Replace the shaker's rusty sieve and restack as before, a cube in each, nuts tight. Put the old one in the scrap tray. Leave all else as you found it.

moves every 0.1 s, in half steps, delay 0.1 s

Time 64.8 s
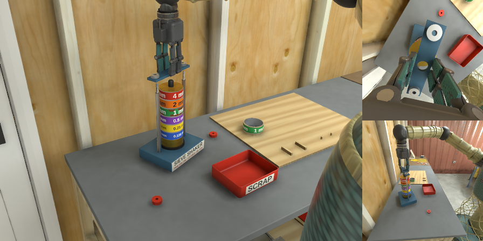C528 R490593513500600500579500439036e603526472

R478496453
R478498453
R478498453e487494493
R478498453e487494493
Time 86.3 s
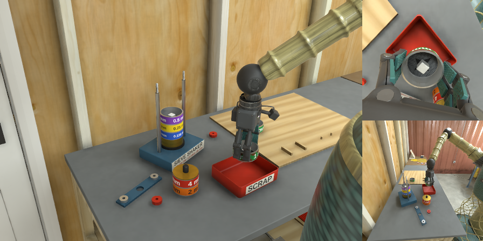C528 R550650481500600500455500411076e648522471

R500522500
Re499508503
hold
R501498497
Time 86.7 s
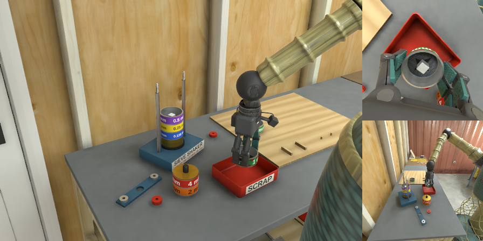C528 R550654481500600499451500413076e646524472

hold
R500508500
R503524501
R504542500e489520513
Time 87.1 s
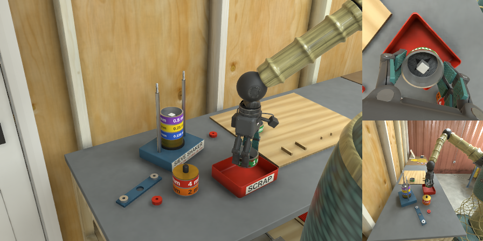C528 R550655481500600500451500413076e646524472

R503554501e484526517
R500550500e479524516
R499536498e485516510
R499522498e492510506
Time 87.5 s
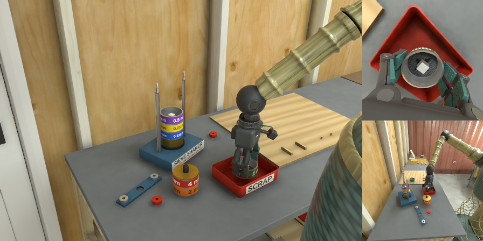C528 R551666481500600499451500413076e642529475

R501516497e494508505
R499512498e493506504
Re498502501
hold
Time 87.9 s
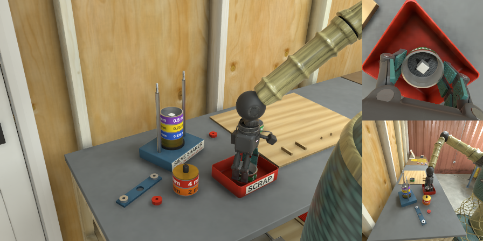C528 R551669481500600499451500413076e640531477

hold
hold
R500498500500502500517
hold
R500496500
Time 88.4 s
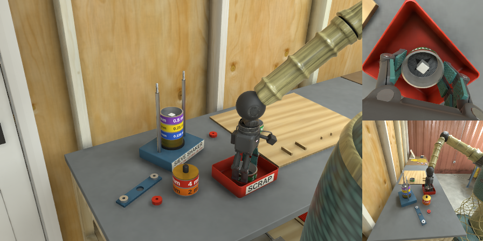C528 R551669481500600499450500413081e640531476

R500494500500502500500
R499482498500518500500
R499470498500538500500e504474487
R499464498502550499500e503470485
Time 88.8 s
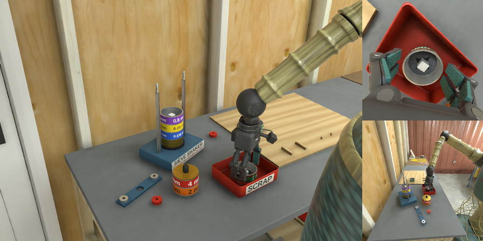C528 R551666481500600499442499419093e640530476

R500468500502552499500
R500480500500534500500
hold
hold
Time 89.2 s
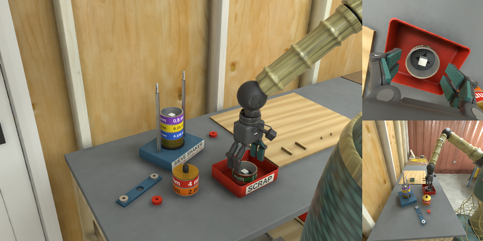C528 R551661480500600500420500439093e641524473

R498500501500500500500
R498500501500500500460
R499500498500500500460
R499500498500500500460
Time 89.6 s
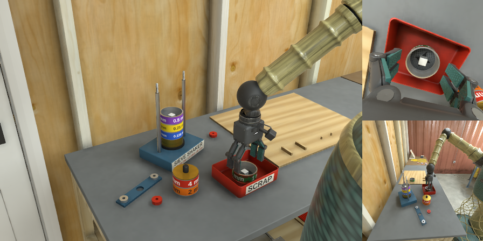C528 R551661481500600500420500440091e640524473

R500498500500500500460
R500498500500500500467
hold
hold
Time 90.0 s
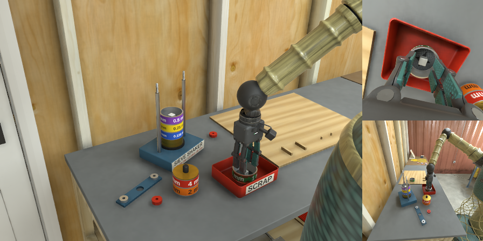C528 R551661481500600500420500440030e641524473

hold
hold
R499504498
R499508498
R499512498
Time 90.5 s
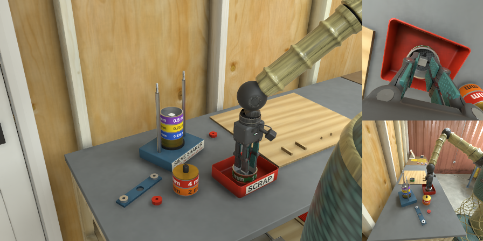C528 R551662480500600500420500440025e640524473

R498510501
R500510500
R500510500
R499510498
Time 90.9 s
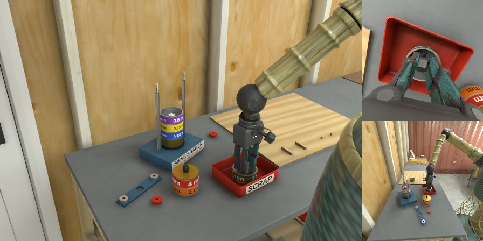C528 R551664480500600500420500440025e639525473

R499510498
R500512500
R500512500
R500510500e501510506
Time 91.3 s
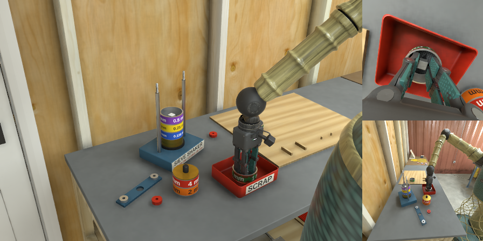C528 R551666481500600500420500440025e638526474

R499508498
hold
hold
R500500500
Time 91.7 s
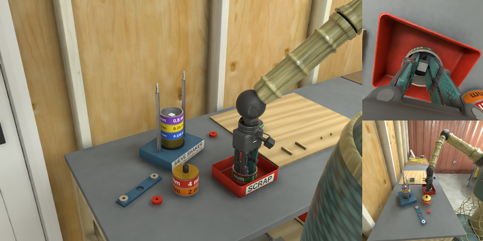C528 R550668480500600500420500440025e637527475

hold
hold
hold
R499500498500500500490
hold
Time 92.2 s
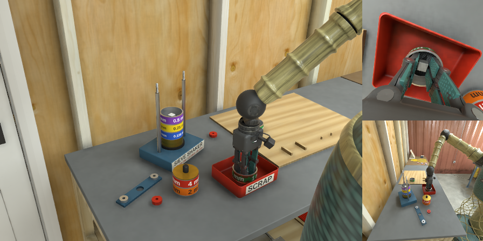C528 R551668481500600500420500440025e637527475

hold
hold
R500490500
R500474500500500500495
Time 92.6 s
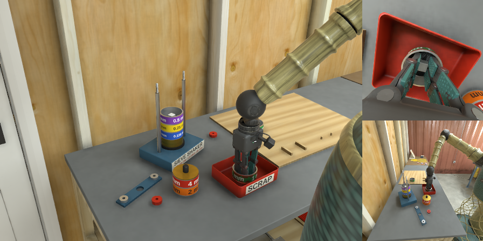C528 R551668480500600500420500440019e638527475

R500460500
R499452498e522478486
R501452506500490500500e530488489
R505456522500472500500e537498494
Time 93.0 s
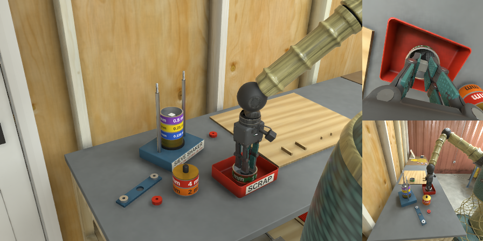C528 R551661480500600500420500440019e641524473

R512470541499458498500e541514501
R517486559499448498500e540528508
R518498574500438500500e550552517
R523500587500428500500e551562520
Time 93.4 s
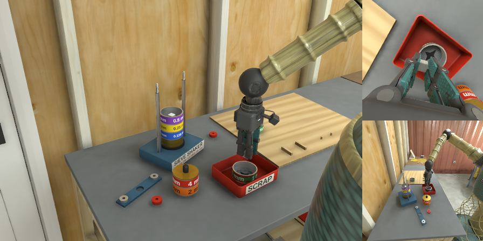C528 R553654491500600499446500416019e652530474

R528502596500424500500e542556516
R527500599503422501500e532548513
R525500595503422501500e522542511
R524500593502422499500e515538510
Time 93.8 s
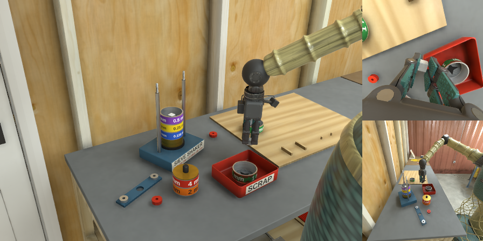C528 R559654509500600499494499400019e659539476

R525500595502422499500e508538511
R525500595502422499500e504536512
R525500595500422500500e502540512
R524500593500422500500
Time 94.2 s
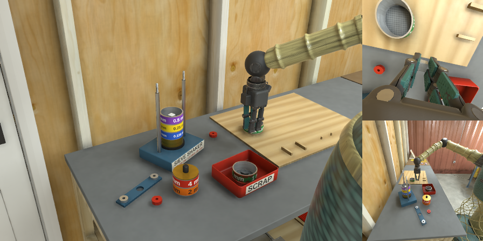C528 R565654533500600499557499418019e661550480

R523500587503428501500
R518498574503442501500
R514498552502466499500
R506498533502484499500
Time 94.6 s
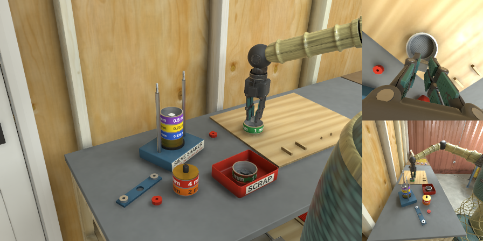C528 R570654549500600499587500450019e659555481

hold
R498498501
hold
hold
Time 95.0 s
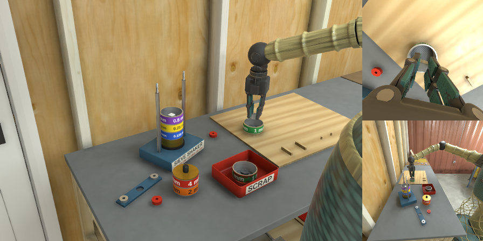C528 R571654554500600500590499456019e658556482

R499514503e502516504
R500528504
R500536504
R498536501
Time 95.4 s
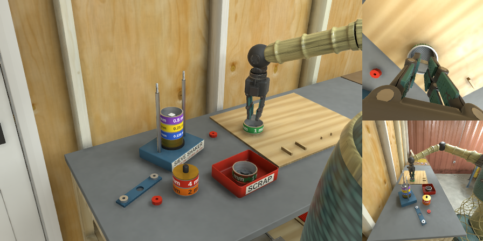C528 R571657554500600500590499456019e658558483

R499532498
R501526497
R501522497
R499518498
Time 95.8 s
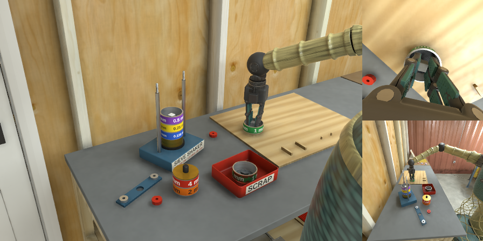C528 R571664555500600500590499456019e656561484

R497510499
hold
hold
hold
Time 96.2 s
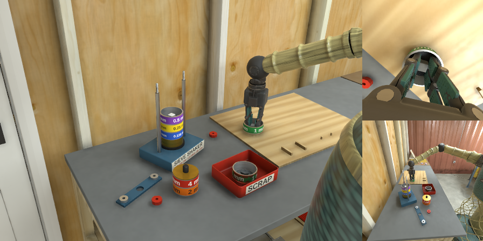C528 R571667554500600500590500456019e656562484

R500498500500500500510
R500496500500500500507
hold
R499494498500500500497
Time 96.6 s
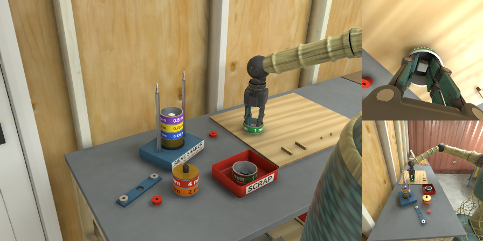C528 R571666555500600500590500456027e656562484

R499484498
R499474498
R499470498
R499474498e509494495
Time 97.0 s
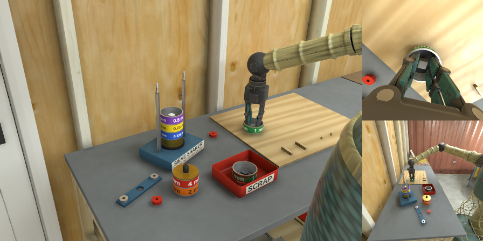C528 R571663554500600500590500456025e656560484

R500484500
hold
hold
hold
R499500498500500500540
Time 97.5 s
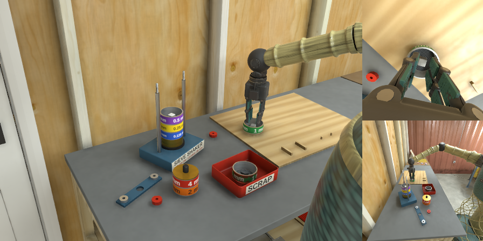C528 R571660555500600500590500456025e657559483

R499500498500500500540
R499498498500500500540
R500498500500500500540
R500498500500500500530
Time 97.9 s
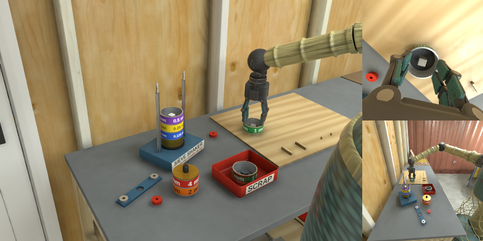C528 R571660554500600500590500456066e657559483

hold
R497502499
R497516499
R499530498
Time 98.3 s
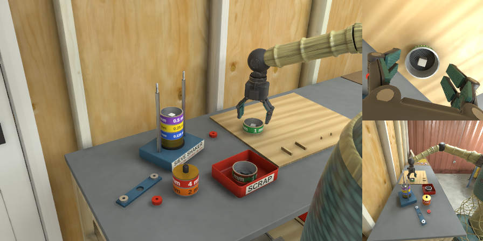C528 R571661555500600499590500456096e657560483

R500534500
R500532500
R499518498
hold
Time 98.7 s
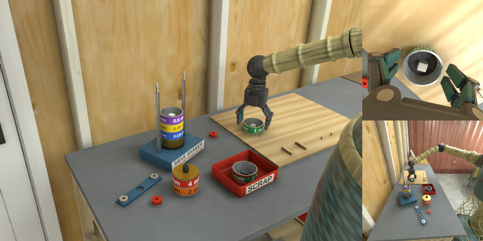C528 R571667555500600499590500456096e656562484

hold
hold
R500500500502500499476
hold
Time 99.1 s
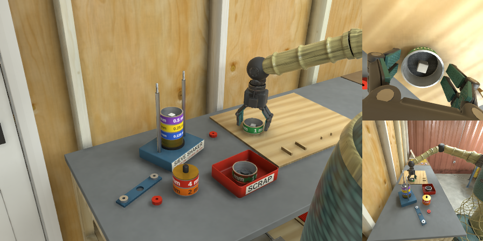C528 R571668554500600499590500456096e655562484

hold
hold
R497496499
R497480499
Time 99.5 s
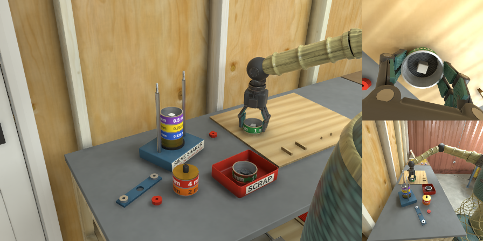C528 R571668555501600500590500456077e655562484

R498460496500500500492e512490496
R497434495500498500500
R493416490
R485404485500496500500
